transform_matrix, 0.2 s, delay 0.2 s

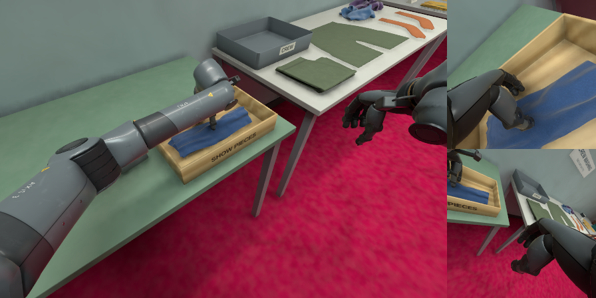R 490 -316 191, 0 1 -100, 100 0 0, 40, tips 17 18 124, 26 75 125, 6 75 124, -15 75 121. L 695 63 40, -15 -12 -98, -77 -61 20, 62, tips 17 -6 124, 27 -84 125, 6 -85 124, -16 -86 121. Base. Head 0 49. Camera 128 0 536, 66 0 -75, 0 -100 0
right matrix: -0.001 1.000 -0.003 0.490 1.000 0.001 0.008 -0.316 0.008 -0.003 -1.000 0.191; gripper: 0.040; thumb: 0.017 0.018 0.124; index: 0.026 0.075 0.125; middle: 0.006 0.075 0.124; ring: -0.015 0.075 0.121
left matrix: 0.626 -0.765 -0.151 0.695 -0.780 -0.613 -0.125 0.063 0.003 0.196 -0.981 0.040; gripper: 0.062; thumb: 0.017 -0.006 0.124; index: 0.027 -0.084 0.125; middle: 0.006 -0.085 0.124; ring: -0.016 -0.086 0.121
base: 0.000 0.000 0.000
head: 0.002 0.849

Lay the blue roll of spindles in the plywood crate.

right matrix: -0.001 1.000 -0.003 0.490 1.000 0.001 0.005 -0.316 0.005 -0.003 -1.000 0.191
left matrix: 0.626 -0.755 -0.193 0.691 -0.780 -0.604 -0.165 0.059 0.008 0.254 -0.967 0.040; gripper: 0.054; thumb: 0.017 -0.010 0.124; index: 0.027 -0.082 0.125; middle: 0.006 -0.082 0.124; ring: -0.016 -0.078 0.121
head: 0.003 0.848
